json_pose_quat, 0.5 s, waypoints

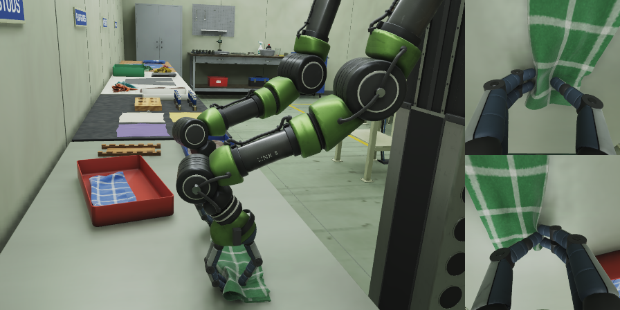R 442 -123 855, 8 0 -100, 100 4 8, 0, tips 0 -9 143, 12 1 145, -12 2 145. L 440 138 837, -2 0 -100, -100 3 2, 24, tips 0 21 145, 12 -19 147, -12 -21 146. Base. Camera 618 836 1316, -22 -93 -29, -97 22 4
{"right": {"position": [0.442, -0.123, 0.855], "rotation": [0.027, 0.692, 0.721, 0.026], "gripper": 0.000, "thumb": [0.000, -0.009, 0.143], "index": [0.012, 0.001, 0.145], "middle": [-0.012, 0.002, 0.145]}, "left": {"position": [0.440, 0.138, 0.837], "rotation": [0.008, 0.695, -0.719, -0.007], "gripper": 0.024, "thumb": [0.000, 0.021, 0.145], "index": [0.012, -0.019, 0.147], "middle": [-0.012, -0.021, 0.146]}, "base": [0.000, 0.000, 0.000]}

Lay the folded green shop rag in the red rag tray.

{"right": {"rotation": [0.028, 0.692, 0.720, 0.027], "thumb": [0.000, 0.008, 0.134], "index": [0.012, -0.013, 0.138], "middle": [-0.012, -0.012, 0.138]}, "left": {"position": [0.432, 0.138, 0.835], "rotation": [0.007, 0.695, -0.719, -0.006], "gripper": 0.009, "thumb": [0.000, 0.014, 0.145], "index": [0.012, -0.010, 0.147], "middle": [-0.012, -0.012, 0.147]}}
